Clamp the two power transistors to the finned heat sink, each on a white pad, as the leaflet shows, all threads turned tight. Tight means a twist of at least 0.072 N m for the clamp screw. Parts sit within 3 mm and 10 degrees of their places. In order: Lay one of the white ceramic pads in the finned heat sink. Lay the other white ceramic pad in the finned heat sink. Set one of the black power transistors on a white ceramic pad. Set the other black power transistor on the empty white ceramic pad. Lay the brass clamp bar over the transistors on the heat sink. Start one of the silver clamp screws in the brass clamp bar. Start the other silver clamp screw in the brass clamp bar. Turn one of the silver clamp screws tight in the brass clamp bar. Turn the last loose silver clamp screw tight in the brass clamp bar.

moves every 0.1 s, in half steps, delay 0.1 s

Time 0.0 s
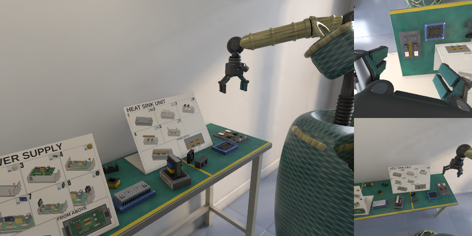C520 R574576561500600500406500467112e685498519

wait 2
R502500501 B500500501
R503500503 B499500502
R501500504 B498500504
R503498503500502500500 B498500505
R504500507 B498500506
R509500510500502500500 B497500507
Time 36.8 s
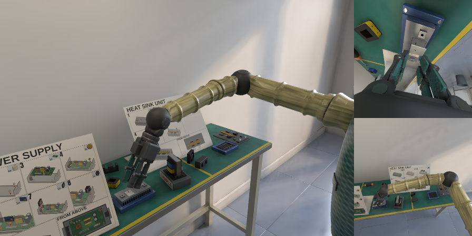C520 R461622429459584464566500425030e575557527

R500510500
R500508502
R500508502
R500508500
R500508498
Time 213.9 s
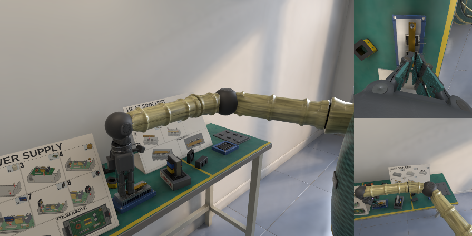C520 R456626423500600501528501404008e552571496

R502502485498602499500e493500489
R500502484498600500500e496500491
R498502486498584500500e496502493
R498502490498564500500e494502491
R500502492500536498500e496502493
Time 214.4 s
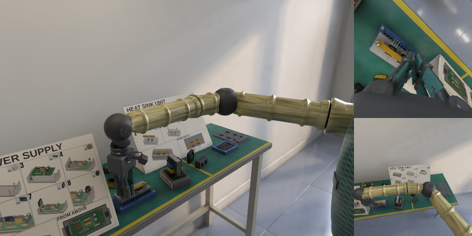C520 R456626420500600500453500412008e551570494

R501502496
R501502498498502500500
hold
hold
R504502499500478498510
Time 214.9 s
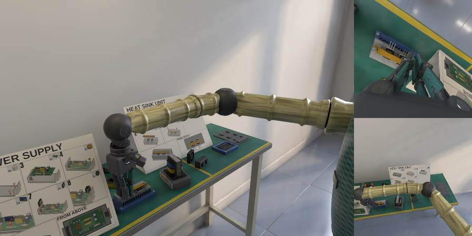C520 R456626420499600500444500417008e551570494

R505500503500452498507e500500502
R504500507500426498500e501504504
R503500512500408500500e502504508
R500498515500398500500e504500509
R499500513500398500500e501504506
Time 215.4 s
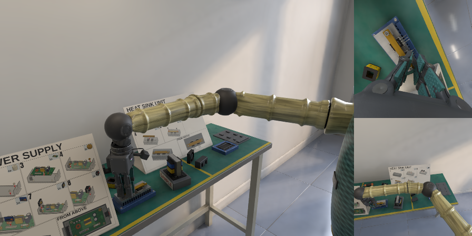C520 R457626421500600500500500400015e551570495

R495500514500400500500e501502504
R495498512500402500500e498500500
R494500510500402500500e498502499
R489500507500404500500e497502495
R491502504500420500500e497504495
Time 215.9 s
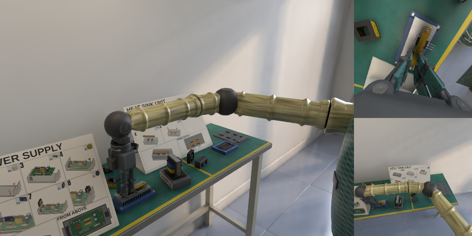C520 R455626425500600500581500441015e552571497

R493500504500440500485e500502498
R498500500500480500500
R504502499500524500500
R509500496500562502500e501502506
R511500493500586502500e499502502
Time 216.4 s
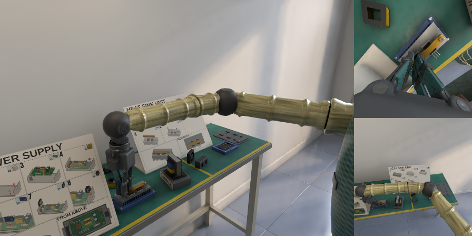C520 R455626425500600500587500451008e552571496

R510500491500596500500e500502502
R509500487500598500500
R507500486500600500500e502498500
R505500486500600500500e496502493
R502500485498600500500e496500493
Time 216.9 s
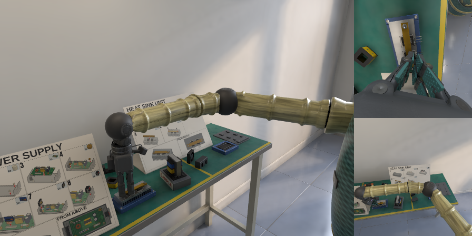C520 R457626422500600501522501402008e552570496

R500500485498602500500e496502493
R498500486498590500500e493500489
R497500488498568500510e496500493
R500500494498528500507
R502500500500482500500
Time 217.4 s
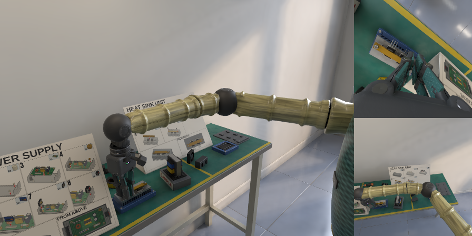C520 R456626420500600501448501415012e551570494

R504500507500442500500e501502506
R503498512500414500500e505508511
R502498514500402498500e504506509
R499500513500398498500e506500509
R497500511500400500500e504502507
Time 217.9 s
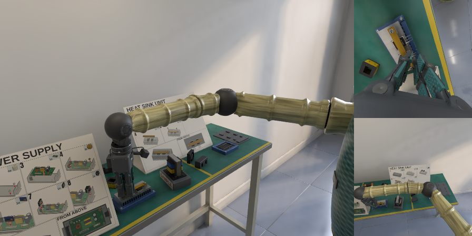C520 R457626422500600500522500402015e552571496

R495498512500402500500e503500505
R492500510500402500500e503500503
R492502508500402500500e500504500
R489500507500412500500e500502498
R491502504500430500500e497500495
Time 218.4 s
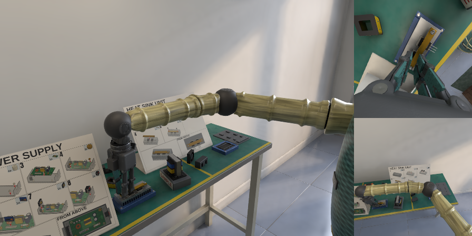C520 R455626425500600500586500449015e552571496

R496502501500464500485e497504497
R502502500500508500500
R508500498500548500500e503500505
R511500495500578500500e501502504
R513500493500592500500e498500500
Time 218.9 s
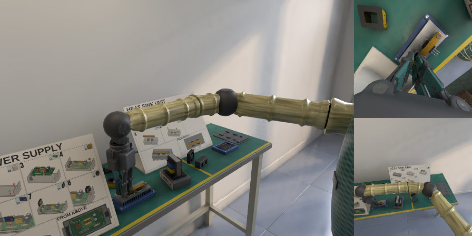C520 R455626425500600500586500449008e552571496

R510500489500598500500e500494500
R509500487500598500500e500496498
R507500486500600500500e497502495
R505500486498602500500e497500495
R502500485498602499500e496496491
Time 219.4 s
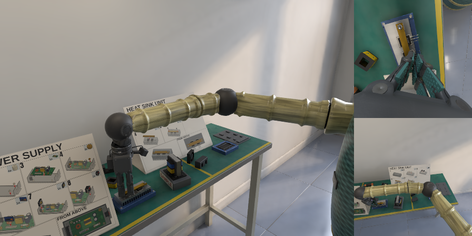C520 R457626422500600501502501400008e551570496

R500500485498596499500e496502491
R499500488498578500500e494502491
R500500492498546500510e500502498
R503500497498500500507e500500502
R505500503500460500500e504504507
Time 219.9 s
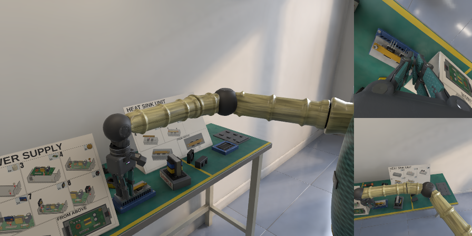C520 R456626420500600500449500414016e551570494

R504500509500426500500
R503498512500406498500e504504509
R501498512500400498500e504504507
R497500513500398500500e504502507
R495498514500400500500e501502504
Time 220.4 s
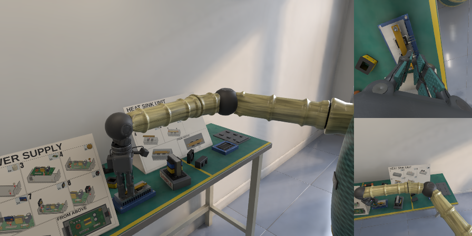C520 R457626422500600500523500403015e552571496

R493498512500402500500e500502502
R492500508500402500500e500502500
R491502506502406500500e497506495
R491500504502422500500e496500493
R492504502500446500485e497502495
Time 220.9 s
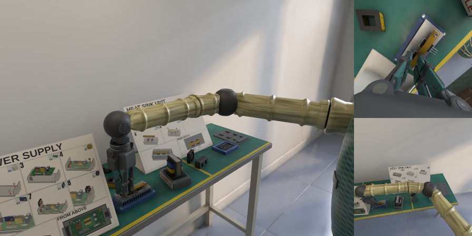C520 R454626425500600500593500463015e551571496

R498502500500490500500e502502501
R504502499500534500500e500502502
R509500496500568500500
R513500493500588500500e501496504
R512500491500596500500e500500502
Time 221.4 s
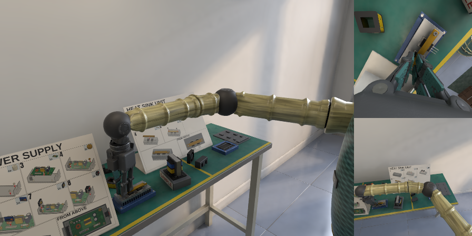C520 R455626425500600500580500440008e552571496

R510500489500598500500e500502500
R507500488500600500500e497500495
R507500486500602500500e499500496
R502500485498602500500e496498493
R500500485498600499500e496500491
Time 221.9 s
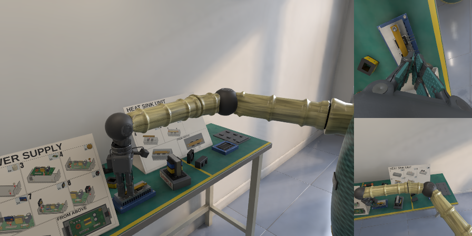C520 R457626421499600501490501400008e551570496

R498500486498584499500e496502491
R499500490500562500500e496502493
R500500492500536500500e496500493
hold
hold
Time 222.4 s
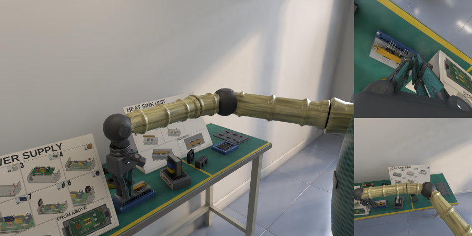C520 R456626420500600501444501417008e551570494

hold
R504500499498478500510
R505500503500454498507e506502509
R504500507500426498500e504504507
R503500512500408498500e504506509
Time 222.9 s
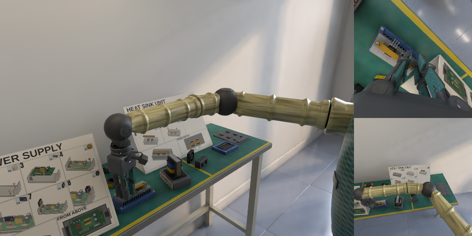C520 R457626420500600500464500407016e551570494

R502498514500400500500e502504508
R499498513500398500500e504500507
R495498512500400500500e503500505
R493500512500402500500e500500502
R492500510500404500500e498502499
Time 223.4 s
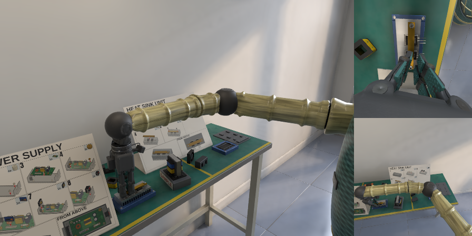C520 R456626423500600500554500416015e552571496

R492500508500404500500e497502497
R491500504500418500500e497502495
R493502504502440500485e499504496
R498502500500482500500
R503502497500524500500
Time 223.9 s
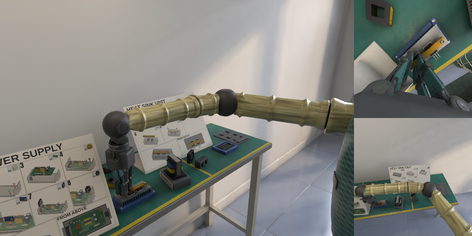C520 R454626425500600500595500470008e551571496

R509502494500562500500e500500502
R511502493500586500500e501502504
R510502491500594500500e500502502
R510502489500598500500e500498500
R507502486500600500500e502500500
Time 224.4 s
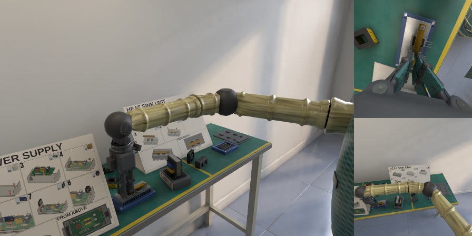C520 R456626424500600500549500413008e552571497

R504502484500600500500e496500493
R502500485500600500500e499500494
R500500484498602500500e493500489
R498500486498590500500e496500491
R498500490498568500510e496498493
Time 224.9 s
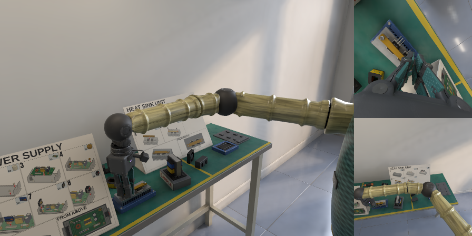C520 R456626420500600501467501406008e551570495

R499500494498528500507e500500498
R502502500498482500500
R504500507500442498500e504504507
R503500512500414498500e504504509
R501498512500402500500e502504508
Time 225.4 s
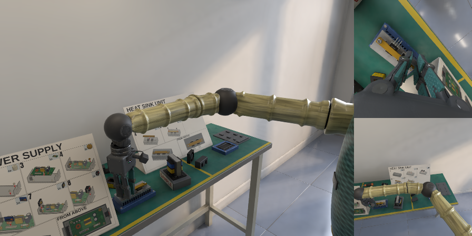C520 R457626421501600500484500401015e551570495

R499498513500398500500e504502507
R497500513500400500500e504502507
R495500514500402500500e501502504
R492500510500402500500e498502499
R492502508500402500500e497502497
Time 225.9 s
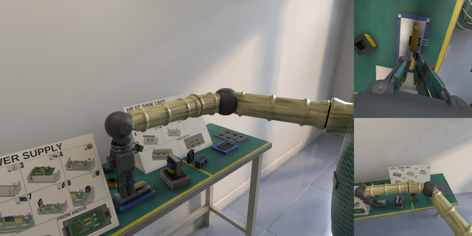C520 R456626424500600500563500422015e552571497

R491500506500410500500e500500498
R491500504500430500500e497506495
R494502501500464500485
R501502498500508500500
R507500496500548502500e501498504
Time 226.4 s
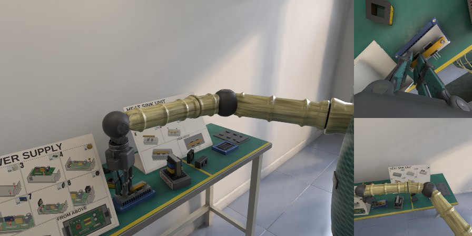C520 R454626425501600500595499469012e551572496

R509500496500576500500e503498505
R511500493500592500500e500498502
R510500489500598500500e498500499
R509500487500598500500e497500497
R507500486500598500500e499498496
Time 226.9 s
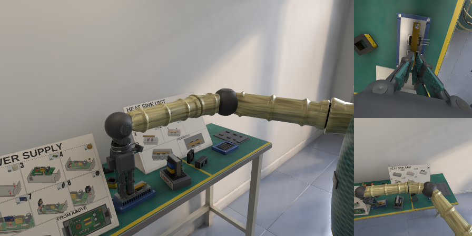C520 R456626423500600500547500412008e552571496

R504500484498600500500e499500496
R502500485498602499500e493500489
R498500486498596499500e493500487
R499500488498578500500e496498493
R500500492500546500510e499504496
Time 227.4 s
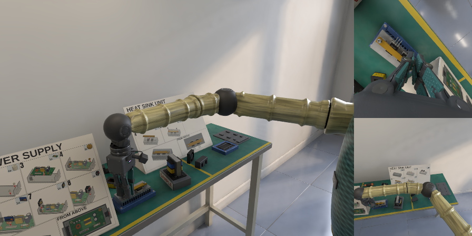C520 R456626420500600500459500409008e551570495

R501500498500500500507
R503500503500458500500
R502500510500424500500e504502509
R503498512500404498500e504508509
R501498512500400498500e507504511
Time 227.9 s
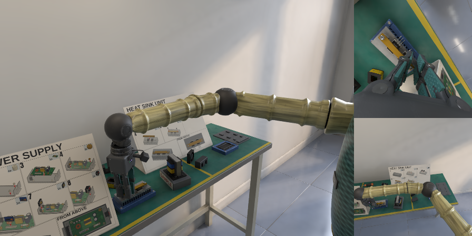C520 R457626421500600500486500401015e551570495

R497500513500400500500e504498507
R495500514500400500500e501504504
R493498512500402500500e500502502
R492500508500402500500e500500500
R491500506502406500500e497504495
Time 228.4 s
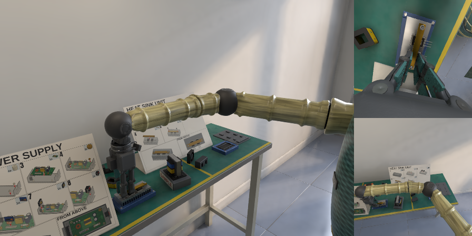C520 R456626424500600500571500430015e552571497

R491500506502422500500e499502496
R493504504500446500485e500500498
R498502500500492500500
R503502497500534500500e503500503
R509502494500566500500e500502502
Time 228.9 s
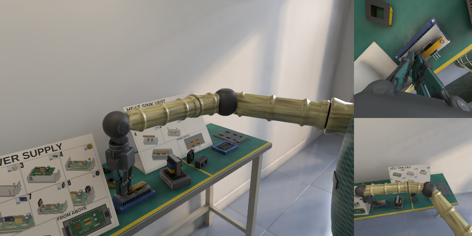C520 R454626425500600500592500460008e552571496

R510502491500588500500e500502502
R510502489500598500500e503502503
R509502487500598500500e500502500
R507502486500598500500e502500500
R505502486498600500500e494498493
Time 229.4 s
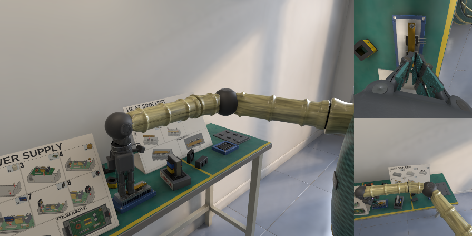C520 R456626423500600501537501407008e552571496

R502500485498602500500e494500491
R498500484498602500500e496500491
R498500486498586500500e496500491
R498500490498562500500e496498493
R499500494500534500500e497504495
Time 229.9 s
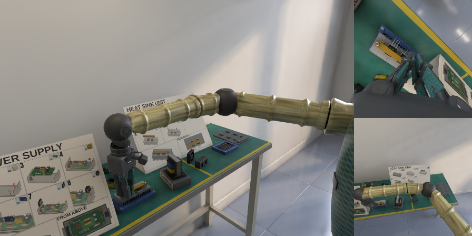C520 R456626420500600500453500412008e551570494

R501500496500514500500
R501500498
hold
R501500498500496498510
R502500501500480498507
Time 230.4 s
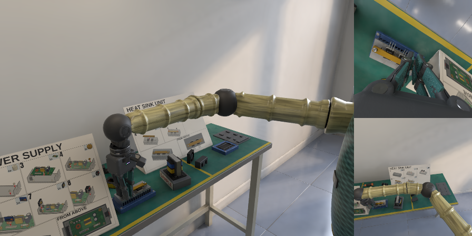C520 R456626419500600501444500417008e551571494

R503500503500460500500
R502500510500434500500e507502511
R503498512500412498500e507506511
R501498512500402498500e507504511
R499498513500398500500e504500509
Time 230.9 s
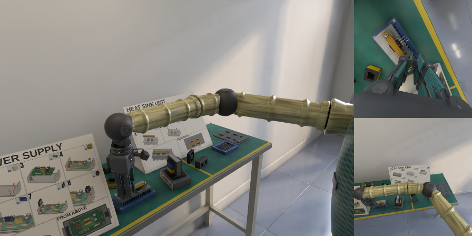C520 R457626422500600500506500400015e551571496

R497500513500400500500e504500507
R493500512500402500500e500502502
R492500510500402500500e498504499
R492500508500402500500e497500497
R491502506500416500500e500500498
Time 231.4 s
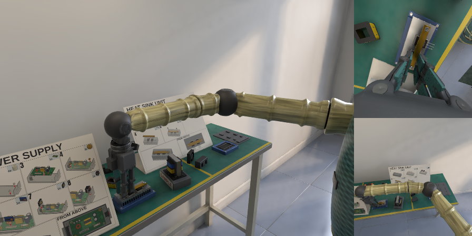C520 R455626425500600500584500445015e552571496

R493502504500434500485e494502493
R496502501500472500500e497504497
R501502498500516500500
R507502496500556500500e503500505
R511502493500582500500e501502504
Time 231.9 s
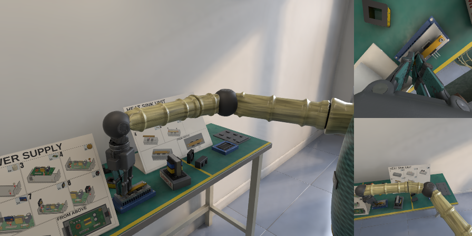C520 R454626425500600500591500460008e552571496

R510502491500594500500e500500502
R510502489500598500500e500496500
R507500488500598500500e500496498
R505500486500600500500e499500496
R502500485500602500500e496500491
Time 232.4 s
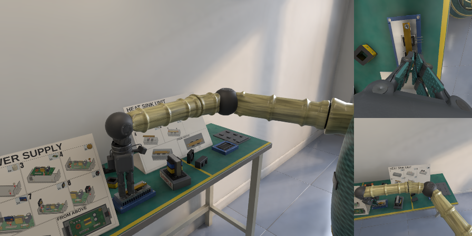C520 R457626423500600500527500404008e552571497

R500500484500602500500e495498489
R498500486498592500500e496504493
R497500488498572500500e496504493
R499500494498538500510e500498498
R502500500500492500507
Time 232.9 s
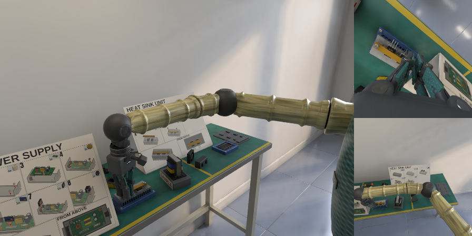C520 R456626420500600501449501414008e551571494

R503500505500450500500e504500507
R502500510500420498500e507506511
R502498514500404498500e504506509
R499498513500398500500e504502509
R499500513500398500500e501504506
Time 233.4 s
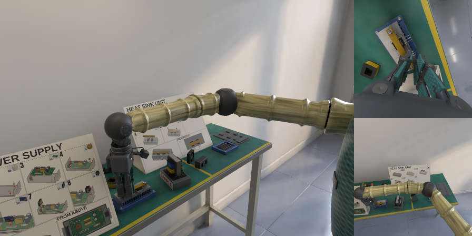C520 R457626422500600500508500400015e551571495

R495500512500402500500e503502505
R493500512500402500500e500500502
R492500508500402500500e500500500
R491500506500408500500e497504497
R491502504500426500500e497502495
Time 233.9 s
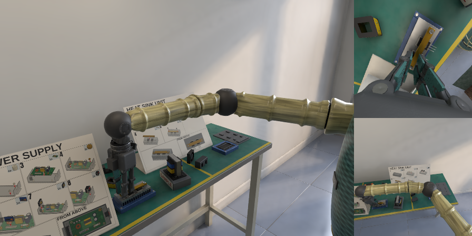C520 R455626425500600500589500454015e552571496

R495502503500456500485e500498498
R500502500502500500500
R504502499500540500500e500500502
R509500494500572500500e503508505
R510500491500590500500e500502502
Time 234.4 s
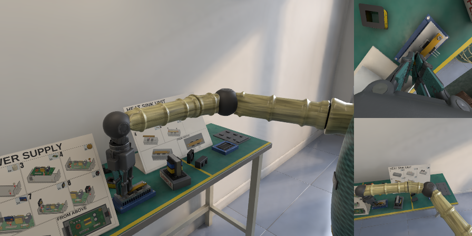C520 R455626425500600500588500452008e552571496

R510500489500598500500e503498503
R507500488500598502500e500498500
R505500486500598500500e499498496
R505500486500600500500e496498493
R500500485498602500500e494500491
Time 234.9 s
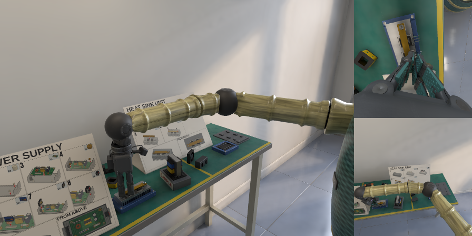C520 R457626422500600501515500401008e552571496

R498500486498598500500e493500489
R497500488500580500500e498500492
R498500492500554500510e496504493
R501500498498510500507
R503500503498466500500
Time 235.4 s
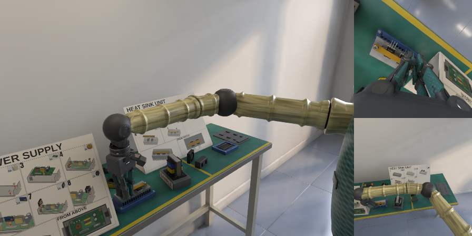C520 R456626419501600500448501414016e550571494

R502500510500430500500e507500511
R503498512500408500500e502504508
R501498512500400500500e504502509
R499500513500398500500e504500507
R497502513502400500500e503504505
